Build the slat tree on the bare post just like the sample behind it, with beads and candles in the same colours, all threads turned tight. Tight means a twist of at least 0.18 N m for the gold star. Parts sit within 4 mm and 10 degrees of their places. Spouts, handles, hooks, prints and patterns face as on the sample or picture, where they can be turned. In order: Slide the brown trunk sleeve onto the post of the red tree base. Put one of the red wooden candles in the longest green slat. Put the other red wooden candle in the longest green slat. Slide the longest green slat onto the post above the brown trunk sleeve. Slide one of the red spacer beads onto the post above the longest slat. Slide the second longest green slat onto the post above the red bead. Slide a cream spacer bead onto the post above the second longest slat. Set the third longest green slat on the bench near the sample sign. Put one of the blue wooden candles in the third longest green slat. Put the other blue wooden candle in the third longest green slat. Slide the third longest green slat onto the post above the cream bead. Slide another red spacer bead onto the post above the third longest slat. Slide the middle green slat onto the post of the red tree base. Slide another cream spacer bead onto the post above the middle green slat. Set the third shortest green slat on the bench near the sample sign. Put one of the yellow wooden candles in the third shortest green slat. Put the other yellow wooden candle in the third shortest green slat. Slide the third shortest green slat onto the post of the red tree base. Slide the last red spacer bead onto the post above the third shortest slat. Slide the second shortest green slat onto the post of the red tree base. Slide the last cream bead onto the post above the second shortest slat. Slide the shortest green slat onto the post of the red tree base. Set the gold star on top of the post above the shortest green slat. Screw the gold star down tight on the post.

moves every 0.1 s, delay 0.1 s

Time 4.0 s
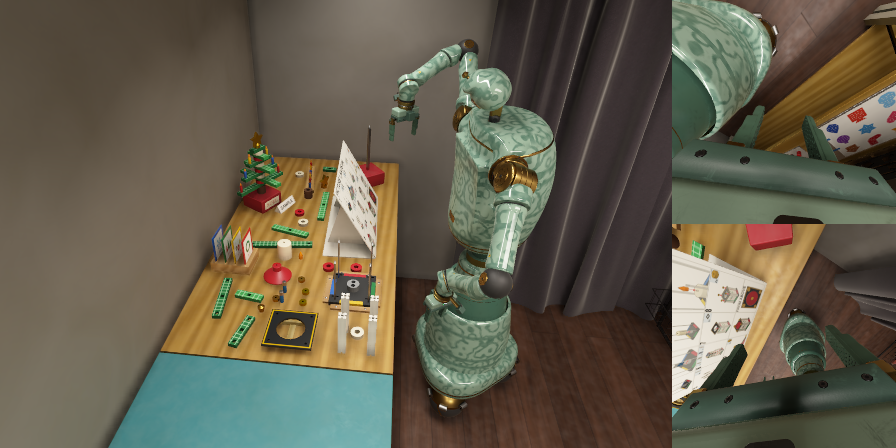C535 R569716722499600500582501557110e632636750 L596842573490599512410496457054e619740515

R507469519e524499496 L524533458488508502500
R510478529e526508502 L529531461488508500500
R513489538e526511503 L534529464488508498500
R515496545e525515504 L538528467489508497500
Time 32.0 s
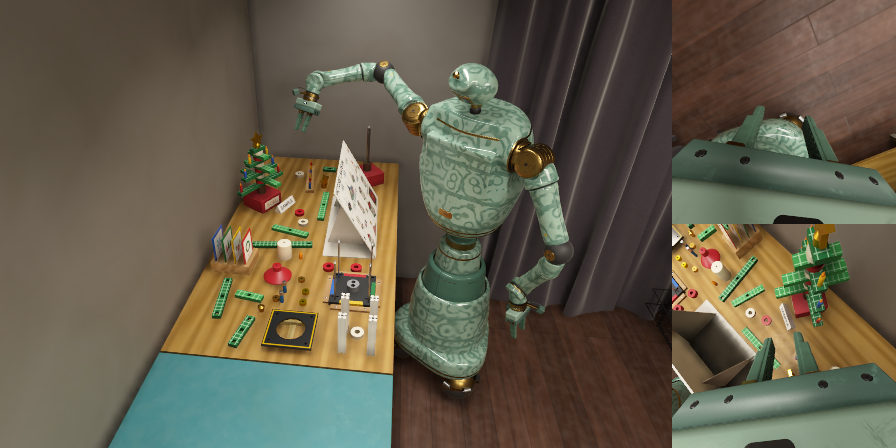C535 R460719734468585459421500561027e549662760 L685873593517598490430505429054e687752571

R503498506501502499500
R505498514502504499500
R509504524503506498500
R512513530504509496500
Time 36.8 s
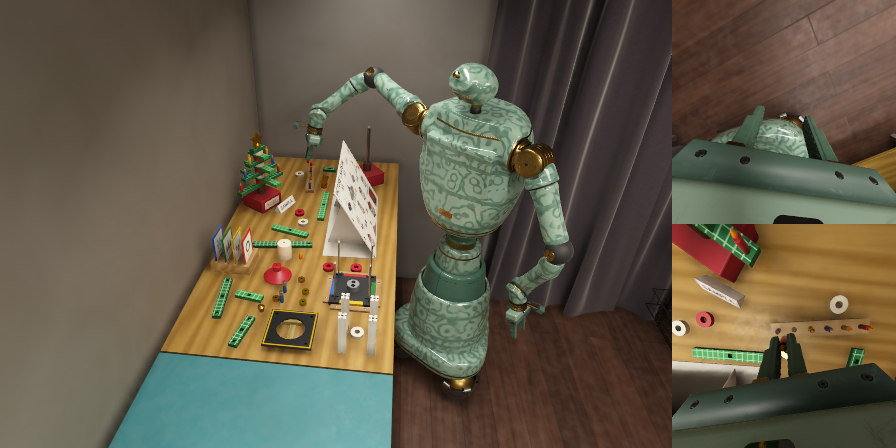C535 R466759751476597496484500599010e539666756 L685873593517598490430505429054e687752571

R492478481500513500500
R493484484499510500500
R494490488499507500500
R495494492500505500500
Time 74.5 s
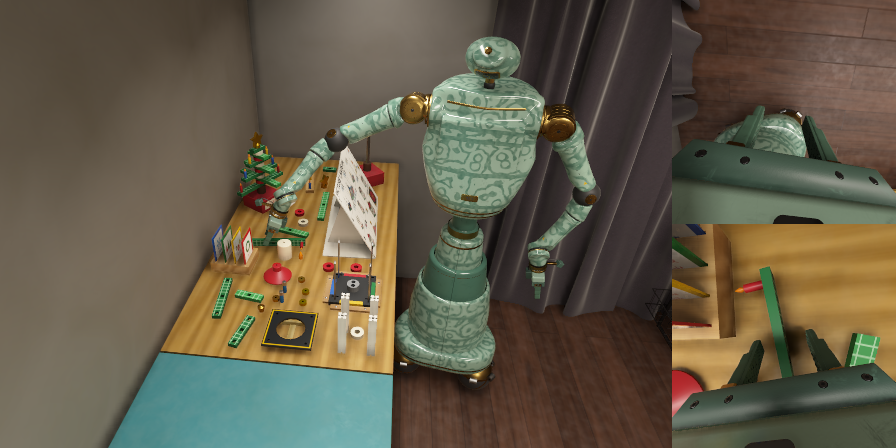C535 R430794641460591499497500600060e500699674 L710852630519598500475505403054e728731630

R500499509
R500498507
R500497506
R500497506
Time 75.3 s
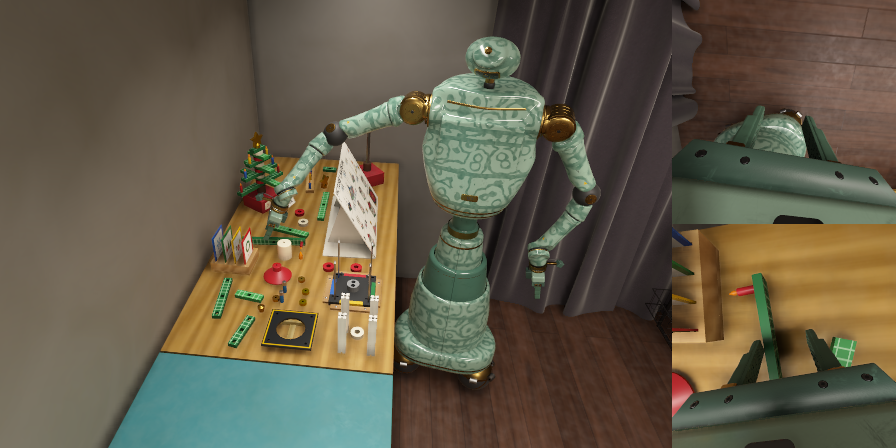C535 R430792647460591499497500600060e498695678 L710852630519598500475505403054e728731630

R500498506
R500498506
R502498505
R505498503500500501500
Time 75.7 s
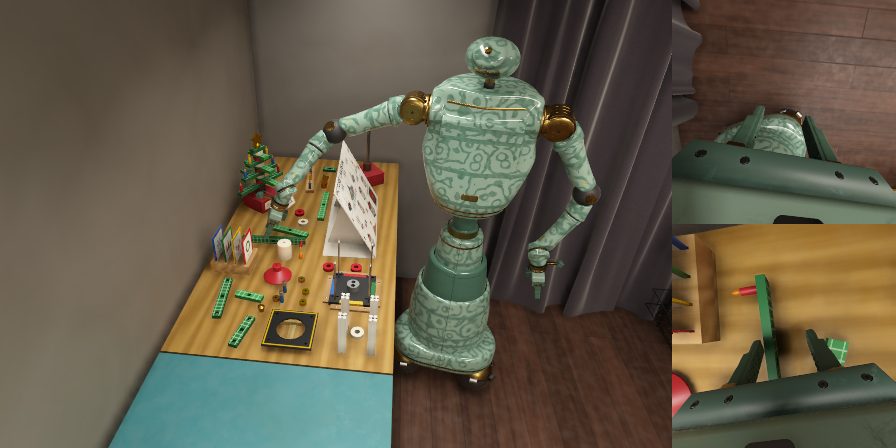C535 R430791649460591499497500600060e498693679 L710852630519598500475505403054e728731630

R512497499
R520497495
R525498493
R526498492500500501500
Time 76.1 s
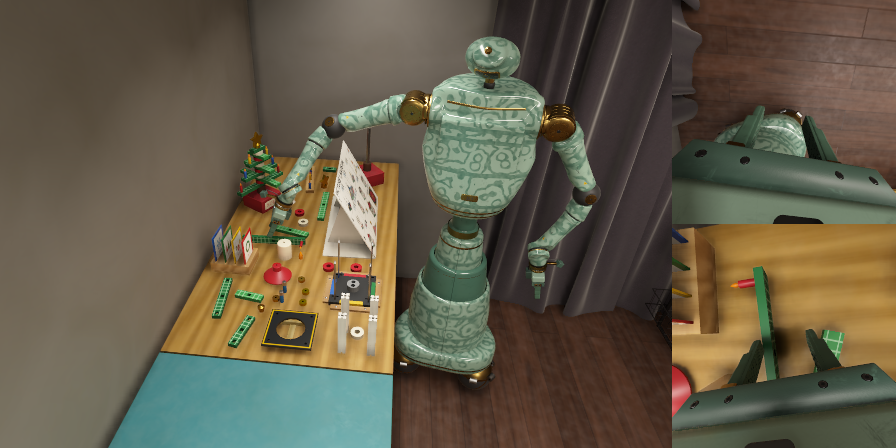C535 R436790648459591499497500600060e497688682 L710852630519598500475505403054e728731630

R525498492
R525498492
R521499493
R516499495500500500500
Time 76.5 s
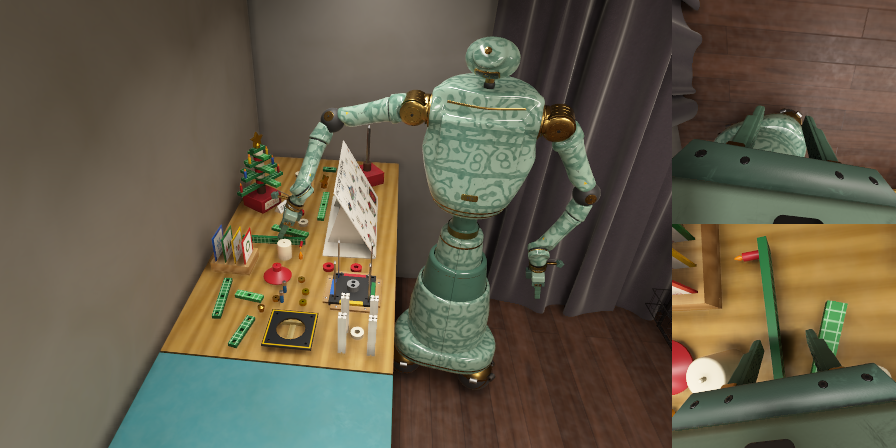C535 R447789645458591499497500600060e496683683 L710852630519598500475505403054e728731630

R509499497
hold
R500500500
hold
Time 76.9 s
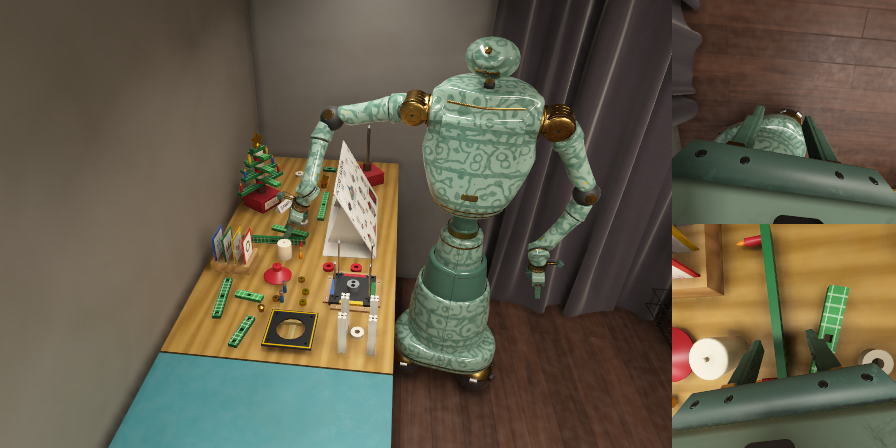C535 R450789644458591499497500600060e496683684 L710852630519598500475505403054e728731630

hold
hold
R494499497500501500486
R487499493500503500500
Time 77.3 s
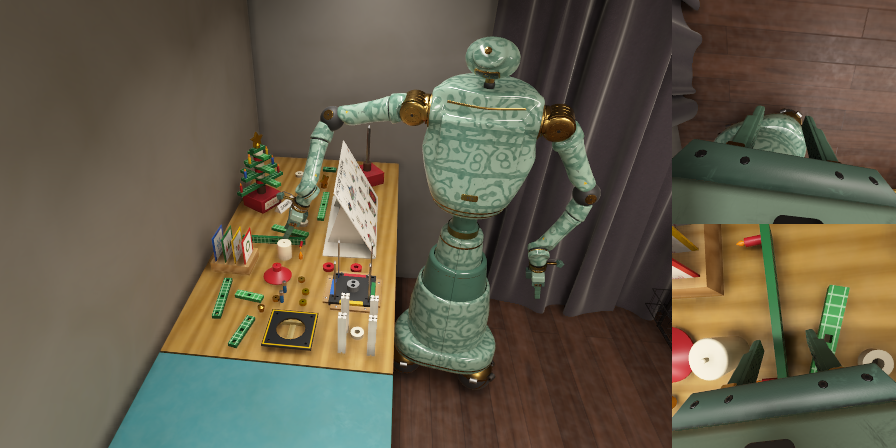C535 R450789644458591499497500600057e496683684 L710852630519598500475505403054e728731630

R481499489500504500500
R478498487500505500500
R480498488500505500500
R484499490500504500500
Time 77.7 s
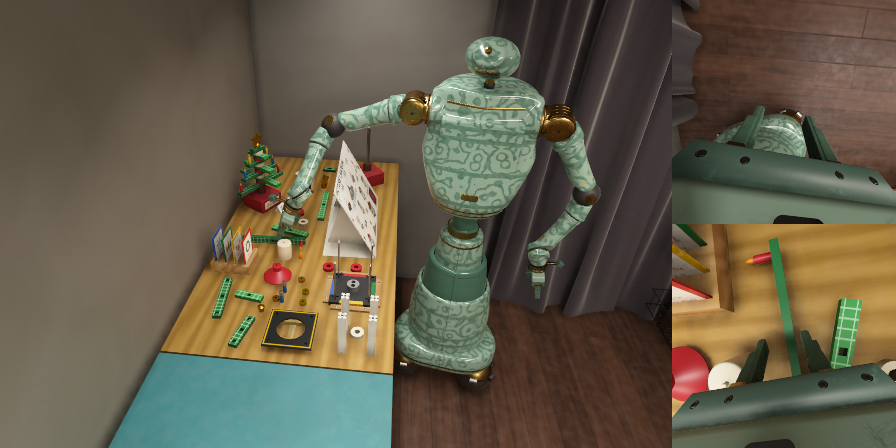C535 R440789639458591502504500600046e497691680 L710852630519598500475505403054e728731630

R490501494
R496503498
R499504500
R500504500
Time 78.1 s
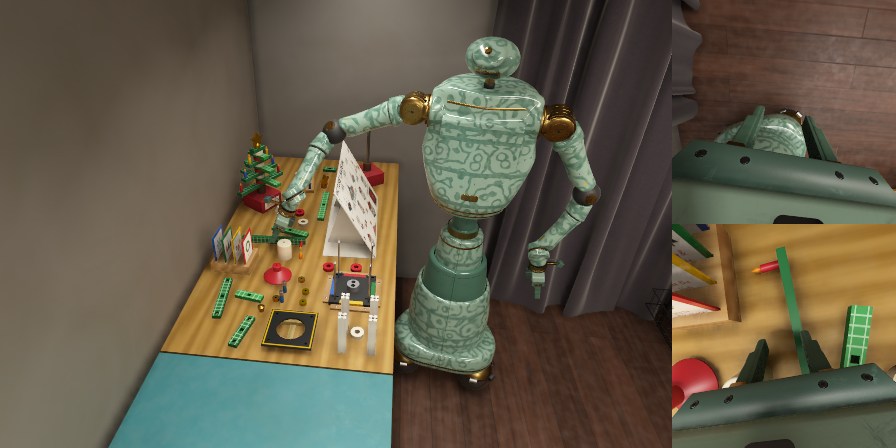C535 R438790637458591503506500600046e498694677 L710852630519598500475505403054e728731630

R500504500
R500504500
hold
hold
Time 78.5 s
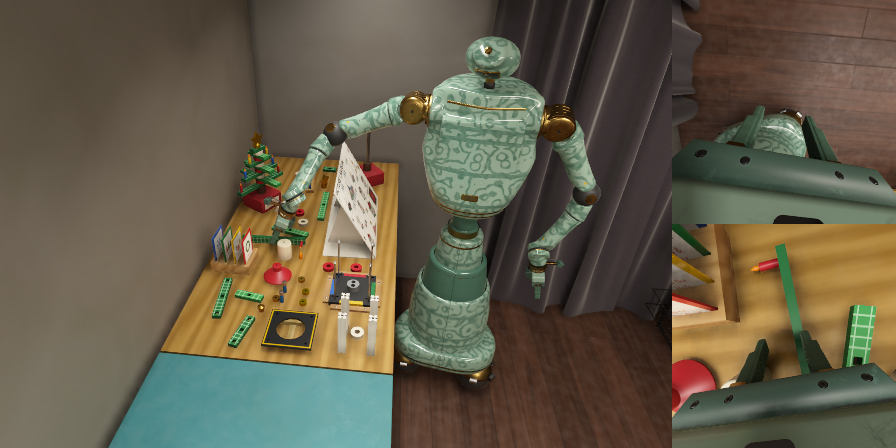C535 R438791637458590503506500600046e498695677 L711852630519598500475505403054e728731630

R501502502
R501501504
R501501506
R501501506
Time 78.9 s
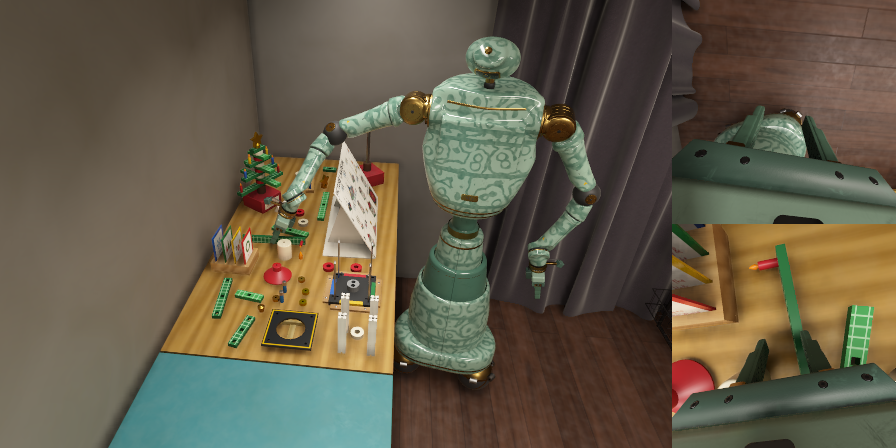C535 R438791638458590503505500600046e498695677 L710852630519598500475505403054e728731630

R501502506
R501502505
R501502504
R500502505
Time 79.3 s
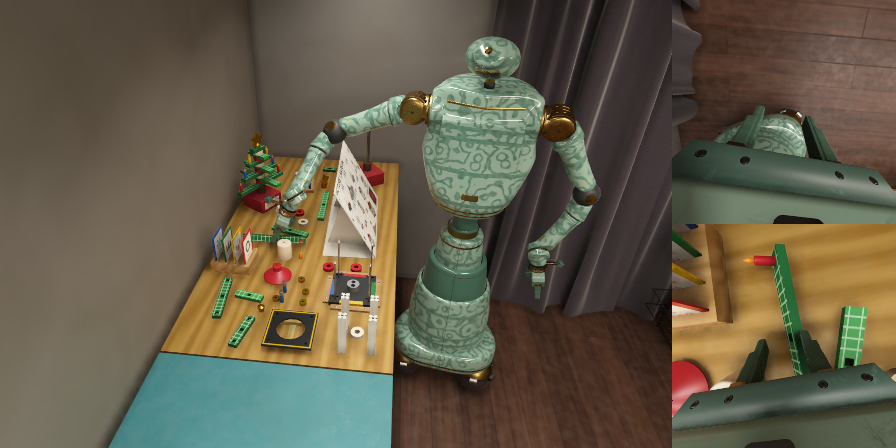C535 R438792640458591503506500600046e498694678 L710852630519598500475505403054e728731630

R500502505
R500502505
R501502504
R500501505
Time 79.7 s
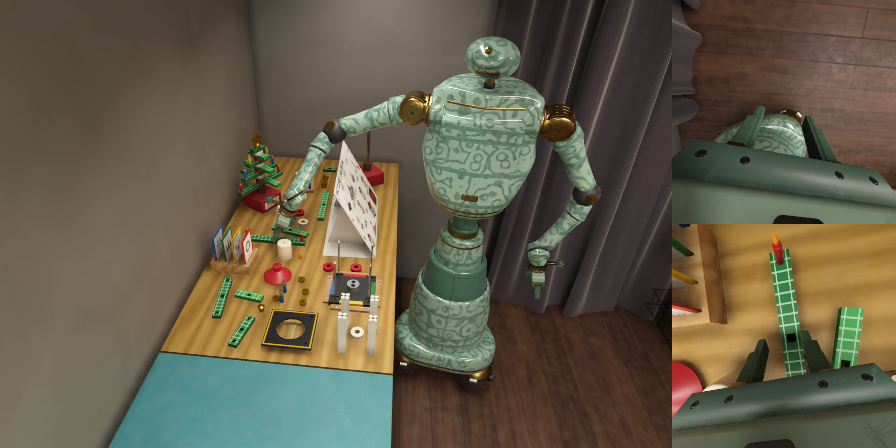C535 R438793642458591503506500600046e498694679 L710852630519598500475505403054e728731630

R500501505
R501500505
R501498504
R500494503
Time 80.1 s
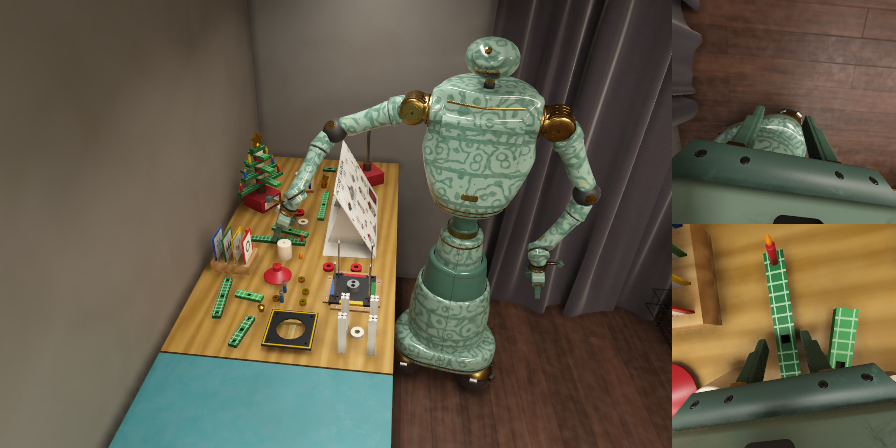C535 R438793644458591503506500600046e498693680 L710852630519598500475505403054e728731630

R500492502
R501491501
R507494500
R513496501
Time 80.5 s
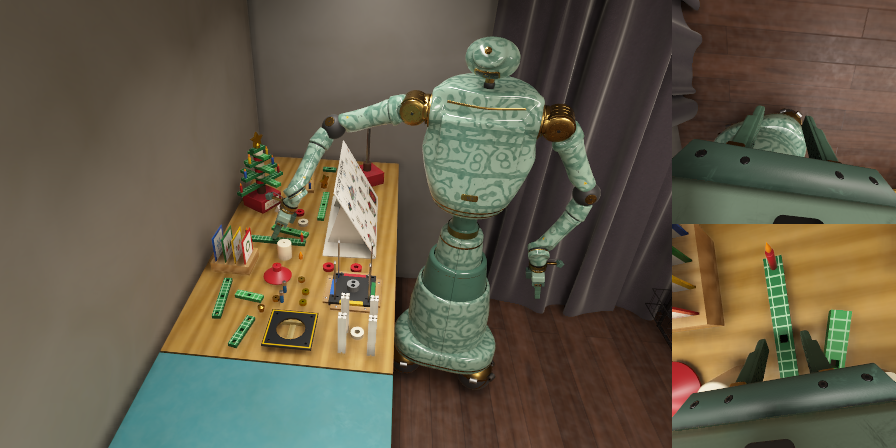C535 R439790645458591503506500600046e497689682 L710852630519598500475505403054e728731630

R521498502
R524499502
R522500502
R517500502
